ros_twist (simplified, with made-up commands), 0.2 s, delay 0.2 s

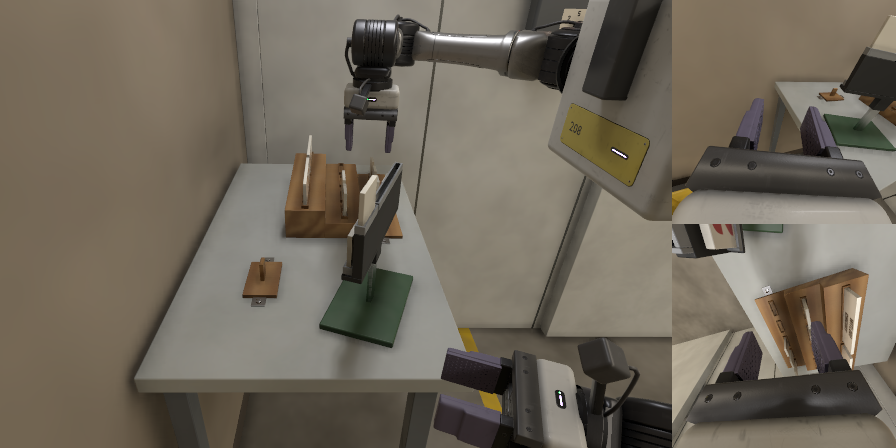R 442 -121 220, 0 0 -100, 99 -12 0, 62. L 399 367 143, 94 -35 1, -35 -94 0, 48. Base. Camera 523 624 474, -3 -87 -50, -100 2 2

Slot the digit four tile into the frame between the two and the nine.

right_twist: {linear: {x: -0.046, y: -0.219, z: -0.080}, angular: {x: -0.03, y: -0.02, z: -1.04}}
right_gripper: {position: 0.062}
left_twist: {linear: {x: 0.000, y: 0.000, z: 0.000}, angular: {x: 0.00, y: 0.00, z: 0.00}}
left_gripper: {position: 0.048}
cmd_vel: {linear: {x: 0.000, y: 0.000}, angular: {z: 0.00}}
